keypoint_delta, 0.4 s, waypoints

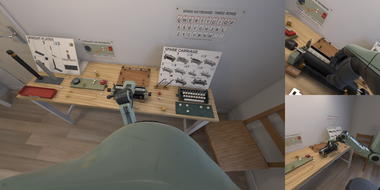R -102 682 467, 0 98 21, 12 -21 97, 22, tips 19 36 148, 30 76 150, 8 76 149, -14 51 67. Base. Camera 758, 0 84 54, 100 0 0

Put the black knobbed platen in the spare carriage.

R501513499501497514497502489t500499500i500500499m500500501r500500500 B500500500
